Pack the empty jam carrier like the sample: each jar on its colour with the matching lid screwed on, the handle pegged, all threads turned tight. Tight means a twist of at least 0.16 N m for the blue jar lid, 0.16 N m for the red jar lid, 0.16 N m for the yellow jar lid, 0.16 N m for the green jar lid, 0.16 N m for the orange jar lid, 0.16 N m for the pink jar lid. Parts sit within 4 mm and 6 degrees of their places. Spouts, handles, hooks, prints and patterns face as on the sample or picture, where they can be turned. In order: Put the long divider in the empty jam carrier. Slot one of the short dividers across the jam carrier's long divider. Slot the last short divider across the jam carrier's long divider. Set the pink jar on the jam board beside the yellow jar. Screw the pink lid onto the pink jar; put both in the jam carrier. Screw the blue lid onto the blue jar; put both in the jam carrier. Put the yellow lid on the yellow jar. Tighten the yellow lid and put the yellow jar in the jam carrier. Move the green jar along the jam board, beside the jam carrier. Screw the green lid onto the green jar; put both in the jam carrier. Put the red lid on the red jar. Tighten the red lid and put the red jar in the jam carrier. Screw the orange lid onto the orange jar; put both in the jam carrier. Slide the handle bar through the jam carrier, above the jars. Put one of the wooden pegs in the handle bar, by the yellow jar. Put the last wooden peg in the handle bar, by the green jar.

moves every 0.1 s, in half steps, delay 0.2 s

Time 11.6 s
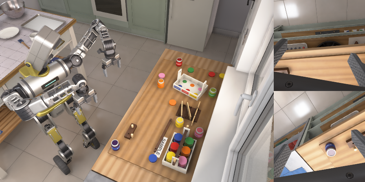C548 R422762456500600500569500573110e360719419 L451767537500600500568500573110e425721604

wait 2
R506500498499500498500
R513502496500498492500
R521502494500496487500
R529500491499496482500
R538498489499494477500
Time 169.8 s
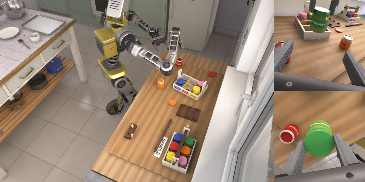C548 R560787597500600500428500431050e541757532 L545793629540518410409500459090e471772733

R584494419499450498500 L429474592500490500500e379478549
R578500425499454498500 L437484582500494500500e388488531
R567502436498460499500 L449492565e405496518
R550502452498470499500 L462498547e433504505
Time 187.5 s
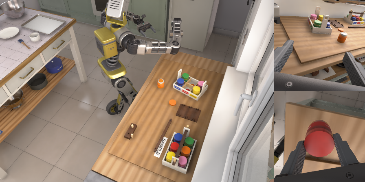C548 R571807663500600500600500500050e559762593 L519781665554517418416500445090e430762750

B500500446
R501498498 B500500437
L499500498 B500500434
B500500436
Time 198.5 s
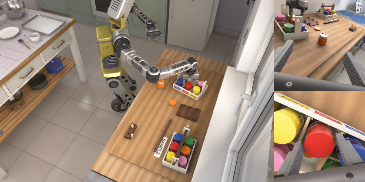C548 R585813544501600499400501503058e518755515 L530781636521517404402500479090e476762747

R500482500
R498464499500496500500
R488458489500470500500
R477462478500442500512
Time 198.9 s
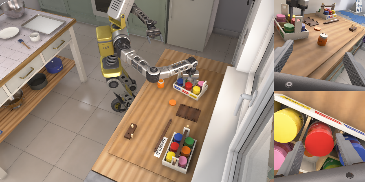C548 R585812544501600499400501503058e518754514 L530781636521517404402500479090e476762747

R461472466501420502500
R451484456501408502500
R448492451500404500500
R448498451500404500500
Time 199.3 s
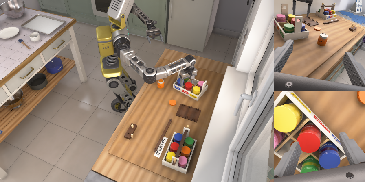C548 R580804539501600500406501465070e513752510 L530781636521517404402500479090e476762747

R446500451501404502500
R446500451499404502500
R448502451498404501500
R451506454500406500500
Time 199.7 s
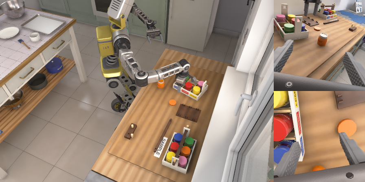C548 R567803527500600501461501408070e500751502 L530781636521517404402500479090e476762747

R456510459500418500500
R465512467500432500500
R477512480498452501500
R489510491500472500500
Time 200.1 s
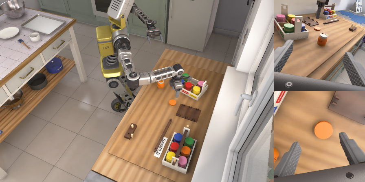C548 R557804519501600500519500402070e488749498 L529781636521517404402500479090e476762747

R497508497501488502500
hold
hold
hold
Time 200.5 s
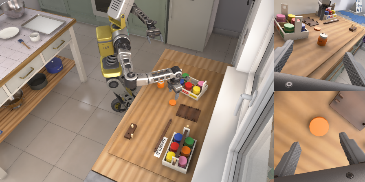C548 R554806516500600500543500410070e484749497 L529781636521517404402500479090e476762747

R498524501500500500494
R496550501
R498568501
R500572500499500498500
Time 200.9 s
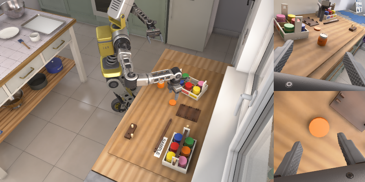C548 R554810516499600500543500410064e484749497 L529781636521517404402500479090e476762747

R500562500
R498548501
R500532500
R500520500
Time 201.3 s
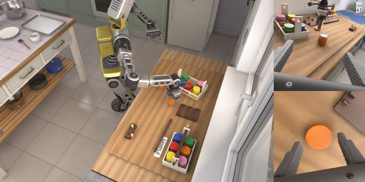C548 R554824516500600500543500410064e486750498 L530781636521517404402500479090e476762747

R500510500
hold
hold
R500498500500500500460
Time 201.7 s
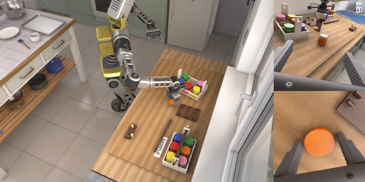C548 R553828516500600500543500410064e487751498 L530781636521517404402500479090e476762747

R500498500500500500460
R500500500500500500460
R500500500500500500490
R500500500500500500490
R500500500500500500490
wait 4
R500482500500496500500
R500462500500486500500
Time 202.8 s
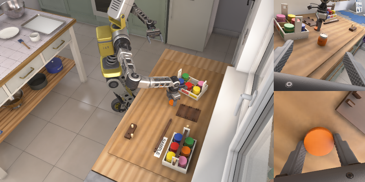C548 R553828516500600500543500410050e487751498 L529781636521517404402500479090e476762747

R499442504500456500500
R497430509500426500500
R493424517500412500500
R487426527501406502500
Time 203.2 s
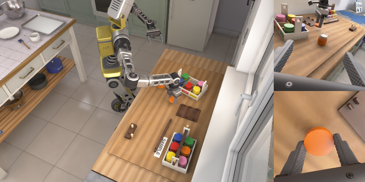C548 R553818516501600500563500422050e485749497 L530781636521517404402500479090e476762747

R483436541501404502500
R479448554500406500500
R474462566500406500500
R469476572501406502500
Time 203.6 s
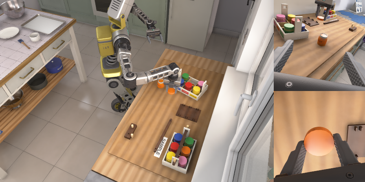C548 R550803524500600500598500482050e483748497 L530781636521517404402500479090e476762747

R468488576501404502500
R468496576500404500500
R468500576500406500500
R470502574501410502500
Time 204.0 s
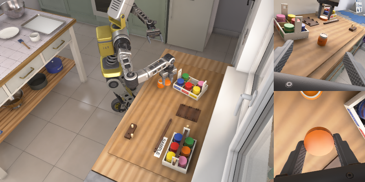C548 R544798540500600500585500552050e485748497 L530781636521517404402500479090e476762747

R471502565501420502500
R476500553500434500500
R486500536502454499500
R492500521502474499500e513498502
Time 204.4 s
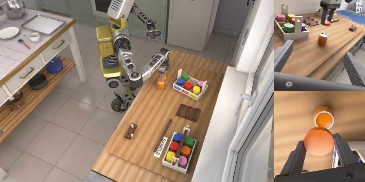C548 R537798555500600500536500593050e491750499 L530781636521517404402500479090e476762747

R497500509500488500500e509496502
Re506498500
R500500500
R500500500
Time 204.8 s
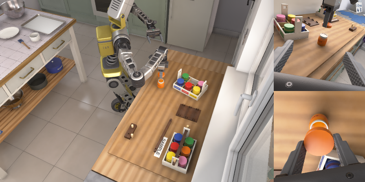C548 R535798559500600500519500598050e494750500 L529781636521517404402500479090e476762747

R500504500500498500500
R500520500500488500500
R502536499500478500500
R500548500500478500500
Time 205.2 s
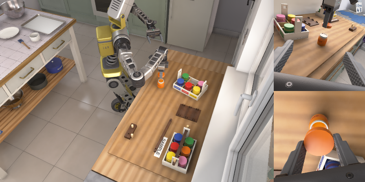C548 R536799559500600500518500598050e494750500 L529781636521517404402500479090e476762747

R500552500500484500500
R500544500500492500500
R502534499
R500524500
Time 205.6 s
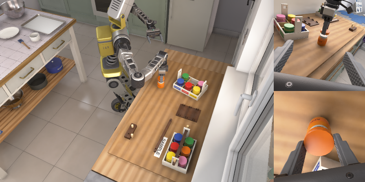C548 R536810559500600500503500600050e494751500 L529781636521517404402500479090e476762747

R500516500
R500508500
hold
hold
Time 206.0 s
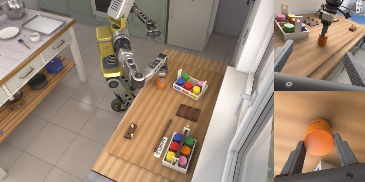C548 R536814559500600500503500600050e494752500 L529781636521517404402500479090e476762747

R500504500500534500500
R499504498500570500500
R499504498500592500500
R499504498500602500500
R499504498500606500500 L500500500
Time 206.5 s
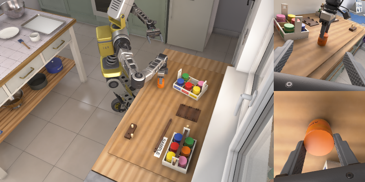C548 R536814559500600500527500596050e494752500 L529781636521517404402500479090e476762747

R500504500500606500500
R500504500500606500500
R498504501500606500500
R498504501500606500500
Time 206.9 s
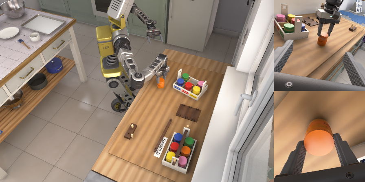C548 R535814558500600500587500550050e494753500 L529781637521517404402500479090e476762747

R500504500500606500500
R500504500500606500500
R500504500500606500500
R500504500500606500500
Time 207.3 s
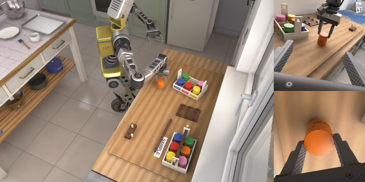C548 R535814558500600500596500474050e493753500 L529781637521517404402500479090e476762747

R501504502500606500500e502494499 Le500502500
R501504502500606500500
R498504501500606500500
R498504501500606500500
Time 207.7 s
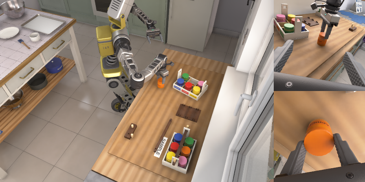C548 R535814559500600500549500413050e494752500 L529781637521517404402500479090e476762747

R500504500500606500500
R500504500500606500500
R500504500501604502500
R501504502501598502500
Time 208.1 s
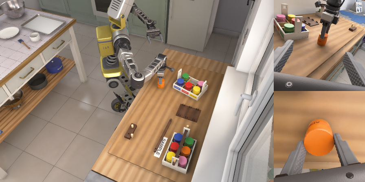C548 R535814559501600500473500404050e494752500 L529781637521517404402500479090e476763747

R498504501500584500500
R498504501500550500500
R498504501501518502500
hold
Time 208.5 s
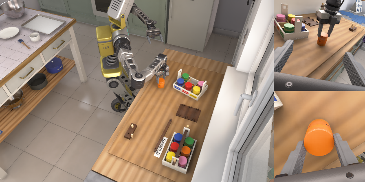C548 R535815559501600500416501445050e494753500 L529781637521517404402500479090e476763747

hold
R498490501500498500500
R498478501500490500500 L501500496
R500474500500460500500 L507500475
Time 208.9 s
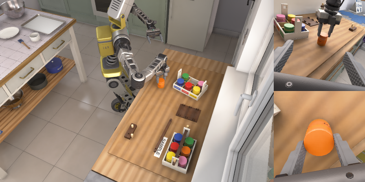C548 R535815559500600500412500452050e494753500 L529781637521517404402500479090e476763747

R502478499500430500500 L516502449
R504482501500414500500 L527508415500504500500
R505484503500408500500 L534516390500506500500
R508486506500406500500 L535528379500510500500
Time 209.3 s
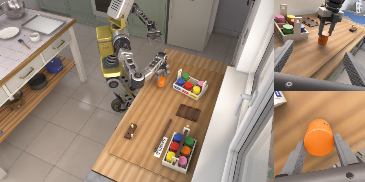C548 R535810559500600500430500429050e494752500 L531781631521517404402500479090e482763745

R511490507500406500500e513496502 L531538380500514500500
R513494509500406500500 L526552384500518500500
R513496509500406500500 L521564389500522500500e552560388
R511498509500408500500 L515576395500522500500e535566385
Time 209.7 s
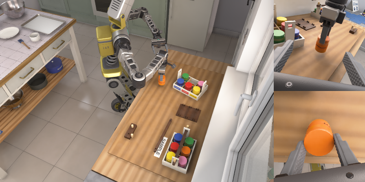C548 R537807560500600500493500400050e496752501 L538787605513517402401500487090e504768725

R513498509502412499500 L510580399500522500500
R511498507502422499500 L502578403500516500500
R508500506500438500500 L498572411500508500500
R506500505500458500500 L496554422
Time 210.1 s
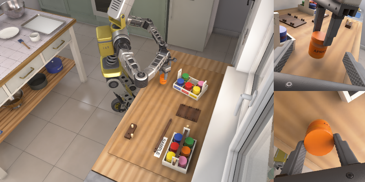C548 R540807562500600500558500419050e499753502 L542802582496517402400500504090e513782700

R505498503500474500500 L496538437
R502498499500486500500 L497522455502500499500
L498510471502500499460
L500502487500500500460
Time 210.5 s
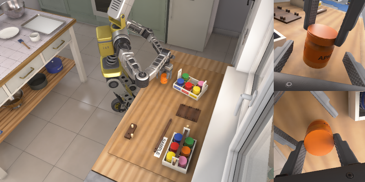C548 R541807563500600500583500444050e501753503 L541814564492517402400500508090e511790680

L501502498500500500460
L498500501500500500460
L498500501500500500490
L498500501500500500490
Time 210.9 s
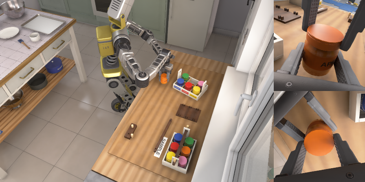C548 R541807563500600500584501446050e501753503 L541816560492517402400500509051e511791676

L498500501500500500490
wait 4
R500498500499534498500
R501498502499570498500
R501500502499588498500
R500500500500596500500e502492501
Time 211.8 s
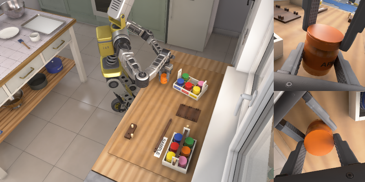C548 R541807563500600501578501437050e501753503 L541816560492517402400500508051e511791676

R500498500500600500500
R502498499499600498500
R502500499499600498500
R502500499500600500500
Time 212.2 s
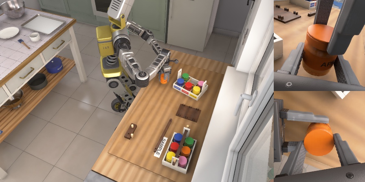C548 R541807563500600501528501404050e501753503 L541816560492517402400500508051e511791676

R502498499498600501500
R502498501498600501500
R501500502500600500500
R500500500500598500500
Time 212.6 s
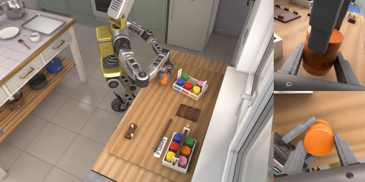C548 R541807564500600500455500411050e501753503 L541816560492518402400500508051e511790676

R502500499500592500500
R502500499500580500500
R500500500500550500500
hold
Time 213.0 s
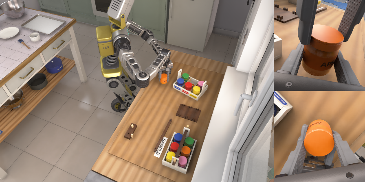C548 R541807564500600500407500464050e502754503 L540816560491518402400500509051e511790676

hold
hold
L502498499500498500539
hold
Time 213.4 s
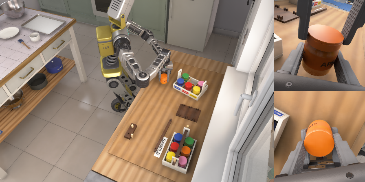C548 R541807564500600500400500493050e502754503 L541816561491518402400500509051e511791676

hold
hold
L500498515
L503490537
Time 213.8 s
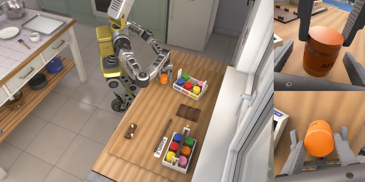C548 R541808564500600500400500493050e502754503 L541815560492517402400500508090e511790676

R501486502 L505470565
R502466501500502500500 L506446590500498500500
R506436500e509480502 L503428601500492500500
R512406498500504500500 L497418601500484500500
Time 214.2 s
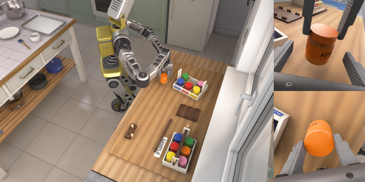C548 R541806564500600500400500493050e502754503 L542811571493518402400500508090e512789684

R528394496 L490418601498480501500
R548398494498504501500 L485424603498478501500
R573420493498504501500 L478436609500480500500
R598452492499504498500 L474446614499482498500
